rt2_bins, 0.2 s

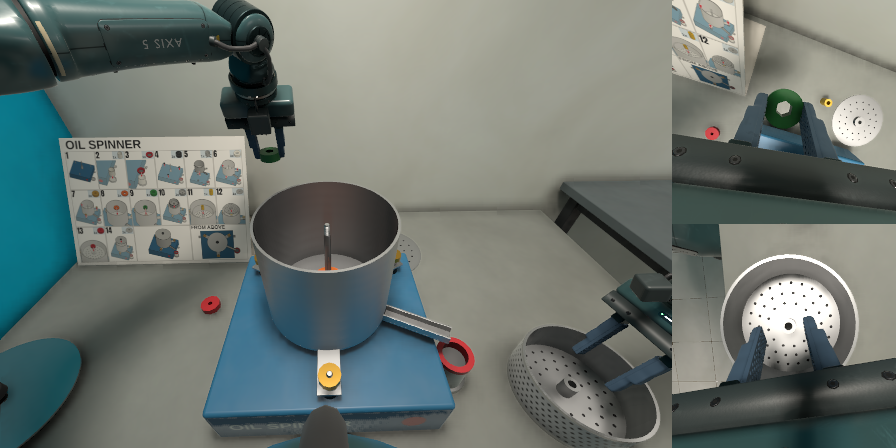R 284 -386 97, -7 40 -92, 99 17 0, 41. L 625 110 280, 37 4 -93, 11 -99 0, 35. Base. Head -2 38. Camera 116 -3 494, 79 -3 -62, -3 -100 0

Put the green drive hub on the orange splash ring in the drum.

0 128 128 128 128 128 128 160 98 115 144 128 129 125 193 128 128 128 128 128
